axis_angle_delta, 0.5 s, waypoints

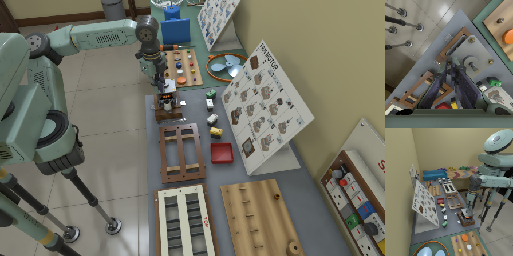R 517 307 132, 0 0 -100, 73 69 0, 7. Base. Camera 571 -477 770, 6 66 -75, 99 -14 -4

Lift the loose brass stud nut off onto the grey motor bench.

position: 0.1 0.2 0.0; rotation: 0.00 0.00 1.00 15.8; gripper: 1.4
base: 0.0 0.0 0.0
